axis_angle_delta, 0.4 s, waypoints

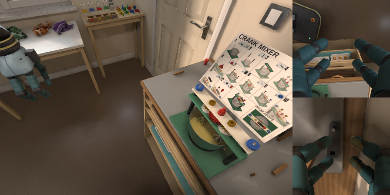R 299 -735 950, 0 1 -100, 43 -90 -1, 26, tips 19 -21 132, 19 21 131, -19 21 131, -19 -21 131. L 419 322 1125, 0 0 -100, 94 34 0, 38, tips 19 27 131, 19 -27 131, -19 -27 131, -19 27 131. Base. Head 0 50. Camera 130 -1 1431, 64 0 -77, 0 -100 0

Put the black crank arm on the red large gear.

right position: -0.2 0.4 -3.2; rotation: -0.36 -0.93 -0.07 0.1; thumb: 0.0 0.0 0.0; index: 0.0 0.1 0.0; middle: 0.0 0.1 0.0; ring: 0.0 0.0 0.0
left position: 0.0 0.0 0.0; gripper: 3.7; index: 0.0 0.0 0.0; middle: 0.0 0.0 0.0; ring: 0.0 0.0 0.0
base: 0.0 0.0 0.0
